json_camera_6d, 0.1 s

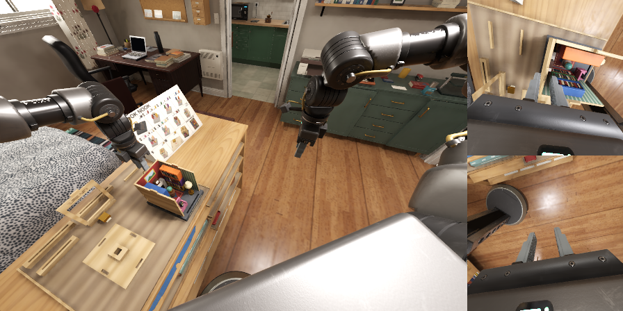R 226 -21 554, 0 67 75, 38 -69 62, 37. L -360 42 636, 0 67 75, 93 28 -25, 20. Base. Head -18 48. Camera 719, 0 -67 -74
{"right": {"position": [0.226, -0.021, 0.554], "rotation": [-0.927, -0.282, 0.249, 0.376, -0.690, 0.618], "gripper": 0.037}, "left": {"position": [-0.360, 0.042, 0.636], "rotation": [0.376, -0.690, 0.618, 0.927, 0.282, -0.249], "gripper": 0.020}, "base": [0.000, 0.000, 0.000], "head": [-0.319, 0.839]}

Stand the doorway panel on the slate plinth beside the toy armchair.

{"right": {"position": [0.226, -0.020, 0.554], "rotation": [-0.927, -0.283, 0.248, 0.376, -0.690, 0.618], "gripper": 0.037}, "left": {"position": [-0.387, 0.034, 0.609], "rotation": [0.375, -0.689, 0.620, 0.927, 0.282, -0.248], "gripper": 0.024}, "base": [0.000, 0.000, 0.000], "head": [-0.318, 0.838]}
